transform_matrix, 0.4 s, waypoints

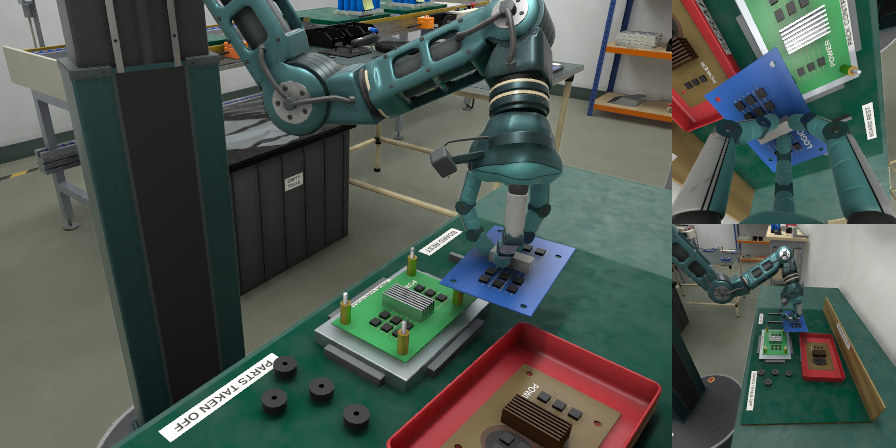R 475 223 110, 0 1 -100, -78 63 1, 14, tips 0 -16 152, 12 7 152, -13 8 151. Base. Camera 842 -242 428, -75 49 -46, 54 84 0
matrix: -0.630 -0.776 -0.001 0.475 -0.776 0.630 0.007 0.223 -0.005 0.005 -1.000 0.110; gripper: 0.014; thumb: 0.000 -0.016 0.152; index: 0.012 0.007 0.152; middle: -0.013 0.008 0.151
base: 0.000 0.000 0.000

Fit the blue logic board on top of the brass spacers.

matrix: -0.661 -0.750 -0.004 0.435 -0.750 0.661 0.001 0.149 0.002 0.004 -1.000 0.108; gripper: 0.000; thumb: 0.000 -0.001 0.145; index: -0.005 -0.002 0.141; middle: 0.002 -0.001 0.141
